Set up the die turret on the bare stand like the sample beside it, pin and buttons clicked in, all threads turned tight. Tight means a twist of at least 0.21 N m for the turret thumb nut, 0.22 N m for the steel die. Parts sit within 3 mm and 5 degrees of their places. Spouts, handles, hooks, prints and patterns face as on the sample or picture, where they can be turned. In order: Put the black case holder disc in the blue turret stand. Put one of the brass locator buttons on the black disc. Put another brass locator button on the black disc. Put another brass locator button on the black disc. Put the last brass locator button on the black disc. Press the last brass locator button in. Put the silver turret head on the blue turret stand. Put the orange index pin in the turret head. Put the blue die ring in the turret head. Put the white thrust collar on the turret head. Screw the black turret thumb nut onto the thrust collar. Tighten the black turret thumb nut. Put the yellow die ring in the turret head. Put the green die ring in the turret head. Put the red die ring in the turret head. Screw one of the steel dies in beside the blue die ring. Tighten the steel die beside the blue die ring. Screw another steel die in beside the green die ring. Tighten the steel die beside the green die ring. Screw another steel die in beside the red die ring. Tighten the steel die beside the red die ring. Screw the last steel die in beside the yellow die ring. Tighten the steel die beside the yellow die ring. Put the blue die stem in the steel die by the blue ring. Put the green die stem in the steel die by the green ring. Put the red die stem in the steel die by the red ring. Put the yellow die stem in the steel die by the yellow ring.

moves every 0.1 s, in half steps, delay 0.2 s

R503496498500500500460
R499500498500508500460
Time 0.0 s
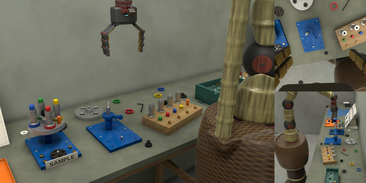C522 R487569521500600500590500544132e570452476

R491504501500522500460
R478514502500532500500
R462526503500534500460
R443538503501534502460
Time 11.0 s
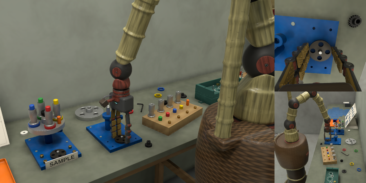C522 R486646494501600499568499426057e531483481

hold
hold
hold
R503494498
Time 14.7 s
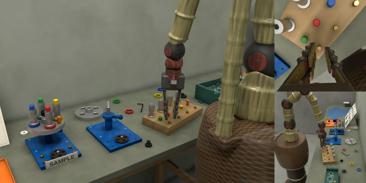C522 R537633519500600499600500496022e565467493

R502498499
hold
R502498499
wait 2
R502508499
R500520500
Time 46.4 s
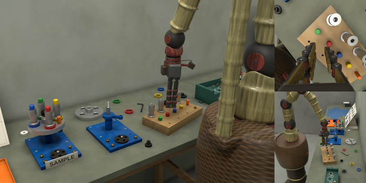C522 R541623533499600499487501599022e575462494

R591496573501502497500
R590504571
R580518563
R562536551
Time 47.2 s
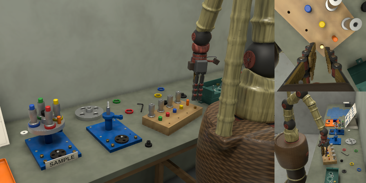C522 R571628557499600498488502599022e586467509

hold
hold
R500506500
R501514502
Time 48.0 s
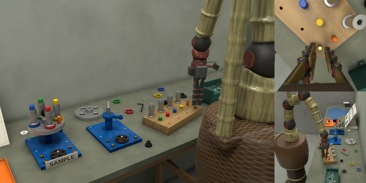C522 R571634559500600499487501599022e585472514

R502506499
hold
hold
hold
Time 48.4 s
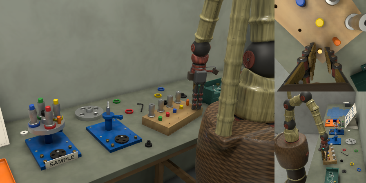C522 R571639558500600499488501599022e584475517

hold
R502498499501500502478
hold
hold
hold
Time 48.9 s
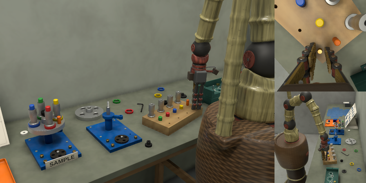C522 R571639558499600499488501599022e584475517

hold
hold
hold
hold
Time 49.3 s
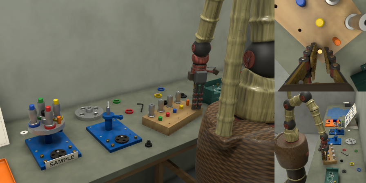C522 R571639558499600499488500599011e584475517

hold
hold
R502494499
R502486499
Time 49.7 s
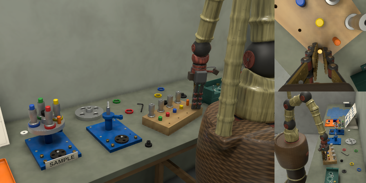C522 R571639558499600499488500599010e584475517

R501474497
R494456494500492500500
R483442487500482500500
R460442471499476498500
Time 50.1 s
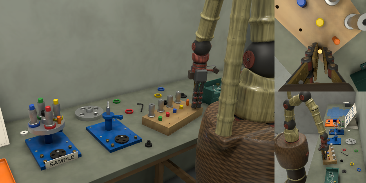C522 R571637558499600499488500599010e584473515

R437450457499474498500
R419462447500474500500
R413474441498476501500
R411484438498478501500
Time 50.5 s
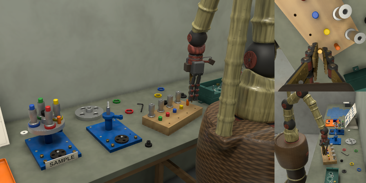C522 R561625552501600500470500595010e580465502

R411490438499480503500
R411494438498482504500
R411496438498482504500
R410496439497482502500
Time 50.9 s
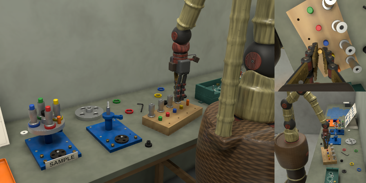C522 R545622541501600501457500590010e575463496

R411496438498482501500
R411498438499482503500
R411502438498482504500
R410510439498480504500
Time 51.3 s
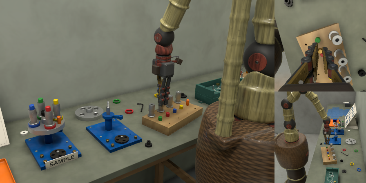C522 R523622526502600500444501583010e564464489

R412520439497478502500
R418534445498476501500
R429548450499476503500
R448562462499476503500
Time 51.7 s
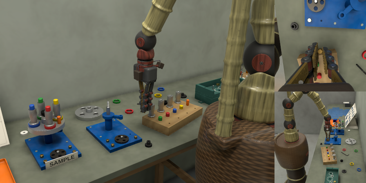C522 R504625513501600500432501573010e551469485

R468564475499478503500
R488552489499484503500
R500534496499492503500
R503514501
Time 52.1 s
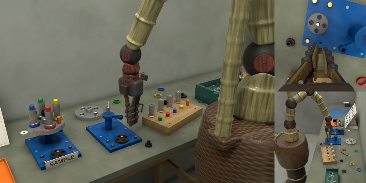C522 R494638506501600500421501561010e540478486

hold
R502498499
hold
hold
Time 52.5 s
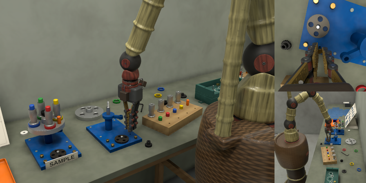C522 R494641507500600500420500559010e539479487

hold
R503502498
R503508498
R502512499
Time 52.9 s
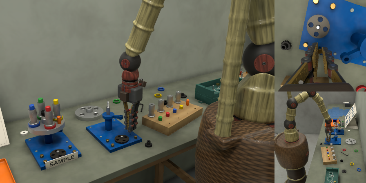C522 R494642506500600500420500559010e538479487

R502510499
R508508497
R511506495
R511508495
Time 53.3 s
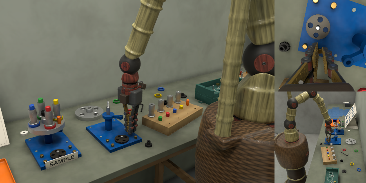C522 R494644506500600500420500560010e537481487

R508508495
hold
hold
hold
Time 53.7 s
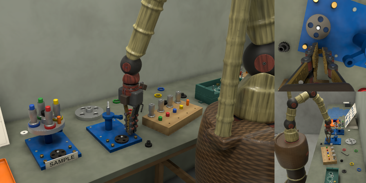C522 R494645506499600500420499560010e537481487

R510508496
R510514496
R510518496
R508520495
R508520495
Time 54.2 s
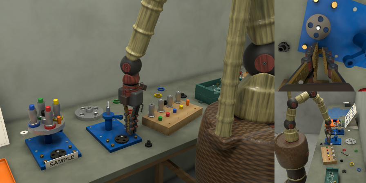C522 R494645506499600500420499560010e537481488

hold
hold
R505506497
R503500498
R502500499
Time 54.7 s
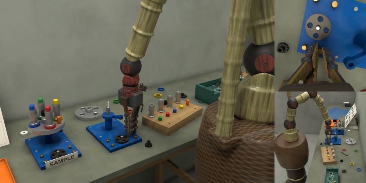C522 R494646506500600500420500560010e536482488

hold
hold
R502500499500500500510
R502500499500500500509
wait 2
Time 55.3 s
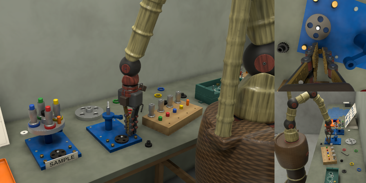C522 R494646506500600500420500560010e536483488

hold
hold
R503494498
R503486498
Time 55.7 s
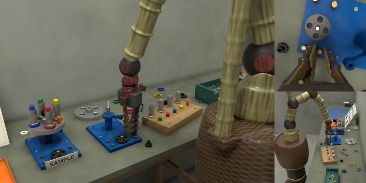C522 R494646506500600500420500560019e536483488

R503480498
R503478498
R503484498
R502490499
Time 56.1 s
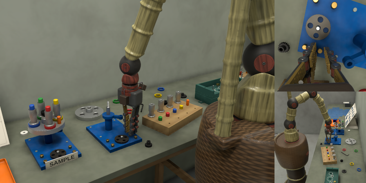C522 R494644506500600500420500560019e537481487

hold
hold
R503496501500500500481
hold
hold
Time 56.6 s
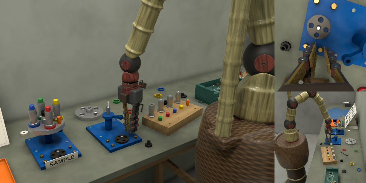C522 R494643506500600500420500560019e538480487

hold
R502498499
hold
hold
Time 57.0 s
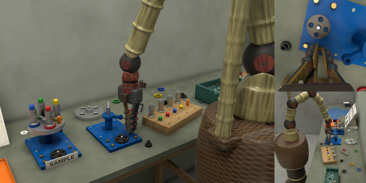C522 R494643506500600500420500560001e538480487

hold
R503500498
R507506496
R508512495
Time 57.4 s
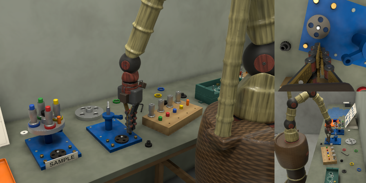C522 R494643506500600500420500560000e538480487

R508514497
R506512498
R508518497
R508522497
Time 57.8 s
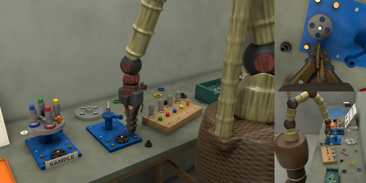C522 R495645506500600500420500560000e537481487

hold
hold
R504510500
R502502499
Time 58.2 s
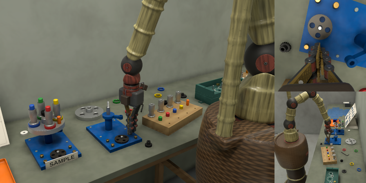C522 R495645506499600501420499560000e537481487

R502500499
hold
hold
R504488500500500500540
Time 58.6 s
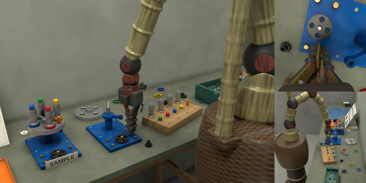C522 R494645506501600500420501560000e537481487

R504472500500500500540
R500442500498500501540
R499420503500500500540
R490400511500500500540
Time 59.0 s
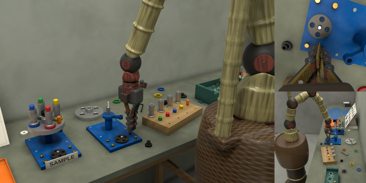C522 R495639506501600499420501559001e540477486

R481394519500500500540
R465400534
R453414549500498500500
R438436563
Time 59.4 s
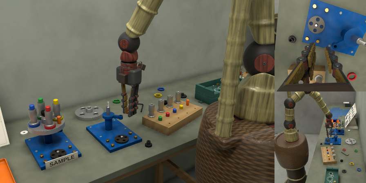C522 R490619510500600500420500559033e550467483

R430458572
R425482576
R423496577
R426508577
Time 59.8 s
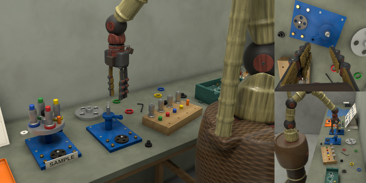C522 R478609522500600499419501559047e547468486

R426514577
R425518576
R425518576501498502500
R428520574
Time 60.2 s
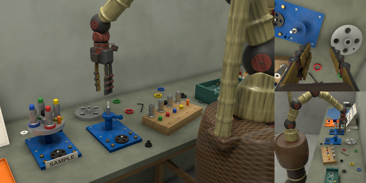C522 R459613541501600499419501559047e533481499

R434526568
R451544550
R468560532
R486572516
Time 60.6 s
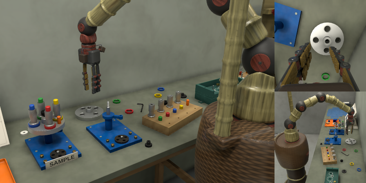C522 R445619555501600498418502558047e522497508

R496574505
R503558498
R502536496
R502512499
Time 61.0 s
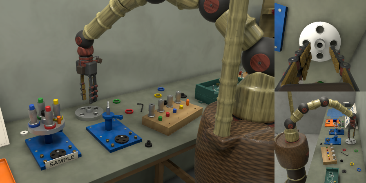C522 R442633557501600499418501558047e518506511

R503504498
hold
hold
R503496498
hold
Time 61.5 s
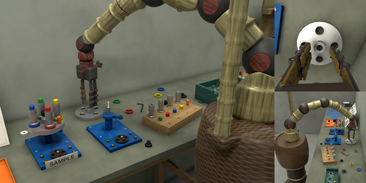C522 R442637557500600499419501558047e517508511

R505494497
hold
hold
hold
R502504496
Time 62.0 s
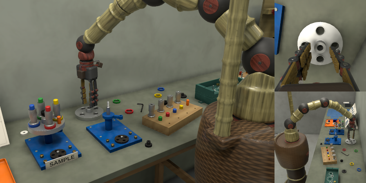C522 R443637557500600499419500558047e517508511

R502510496
R502520496
R502524499
R503522498
R503514501
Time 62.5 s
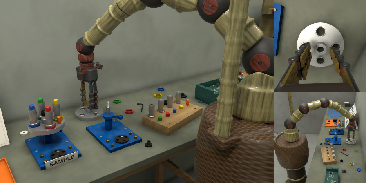C522 R443640556500600499419501558047e516511512

hold
R503498498
hold
hold
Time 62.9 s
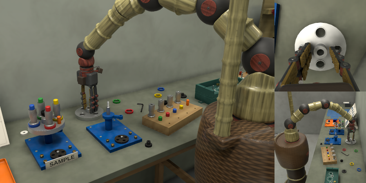C522 R443644557500600499419501558047e516512512

R502496499500498500460
R503496501500498500460
R503496501500500500460
hold
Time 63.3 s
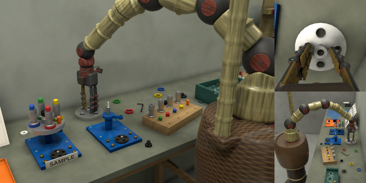C522 R443644556500600499418501557047e516512512

R503496498500500500460
hold
hold
hold
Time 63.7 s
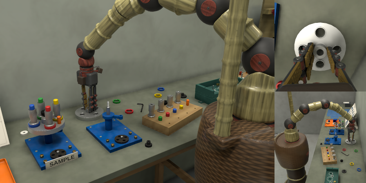C522 R443644557500600499418501557033e516512512

R503494498
R503484498
R503468498
R500438500
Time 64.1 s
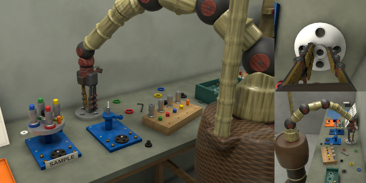C522 R443644557500600499418501557032e516512512

R500414500501502502500
R502404499501514502500
R507412496500524500500
R507424493500532500500
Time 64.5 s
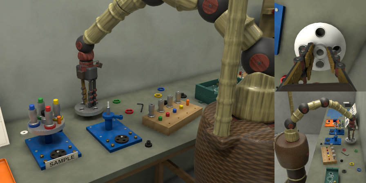C522 R443634556500600499418501558032e518506510

R509434487500536500500
R513438483500538500500
R518442477500538500500
R522448472500538500500
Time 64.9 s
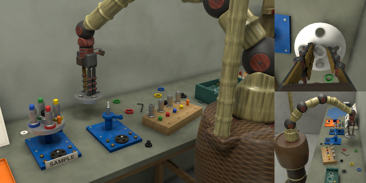C522 R444618555500600500436500577032e523494506

R525452468500538500500
R527460464500538500500
R529466463500538500500
R531470459499538498500
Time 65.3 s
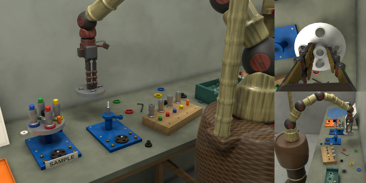C522 R448609549500600500460500592032e529485501

R532472456499538498500
R533476455500538500500
R533478455500538500500
R533476455500538500500
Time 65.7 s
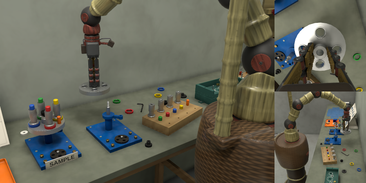C522 R454604540500600500488500599032e534478496

R532476454498538501500
R533480455497538499500
R533482458499538498500
R528484461500538500500
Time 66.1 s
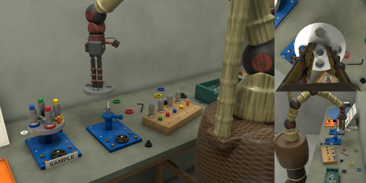C522 R461601530500600500516500599032e540472490

R526486462500536500500
R526490467499536498500
R524494471499538498500
R520498476500538500500
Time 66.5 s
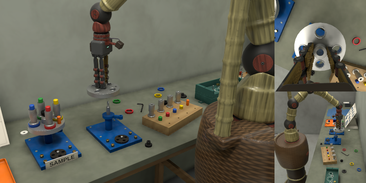C522 R466599522500600500543500590032e544468485

R517504478500538500500
R513506483498538501500
R511510488498536501500
R508512495500526500500
